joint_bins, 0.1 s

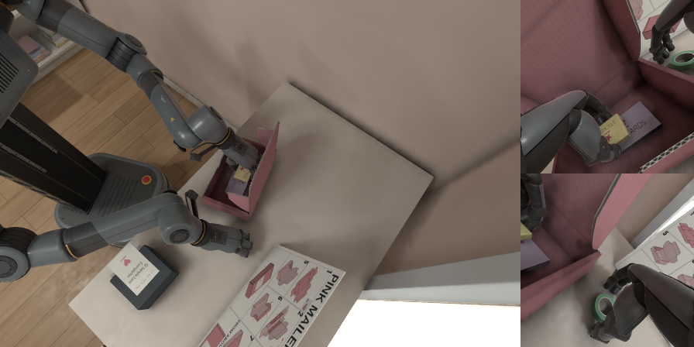R joints 37 26 -43 74 20 -57 41, 695 -130 17, 1 0 -100, 100 9 1, 66, tips 17 5 123, 27 88 125, 6 88 125, -16 88 121. L joints 36 20 -40 78 15 -61 39, 679 82 31, 2 0 -100, -99 13 -2, 43, tips 17 -14 123, 26 -74 125, 6 -74 124, -15 -74 121. Torso joints 616. Base. Camera 805 -254 878, -9 37 -92, 97 25 1

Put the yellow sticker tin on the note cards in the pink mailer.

128 128 128 128 128 128 128 162 128 132 128 128 126 128 128 125 128 128 125 128 128 128 128 128 128 128 128 76 128 131 129 129 126 128 128 127 128 128 128 128 128 128 128 128
